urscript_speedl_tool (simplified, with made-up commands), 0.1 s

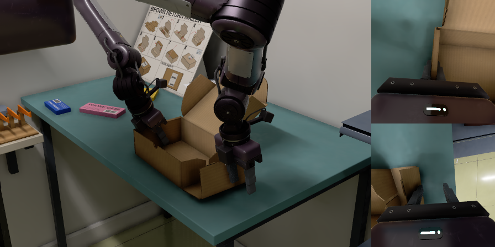R 121 592 1006, 15 99 9, 55 -1 -83, 52. L -78 612 1293, 39 88 27, 56 0 -83, 9. Base. Camera 635, -1 40 92, 100 2 0

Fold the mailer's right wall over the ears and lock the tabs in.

right: speedl(in_tool([0.021, -0.085, -0.131, 0.00, 0.00, 0.00]), a=5)
right: rq_move(134)
left: speedl(in_tool([0.000, 0.000, 0.000, 0.00, 0.00, 0.00]), a=5)
left: rq_move(235)
set_base([0.000, 0.000, 0.00])
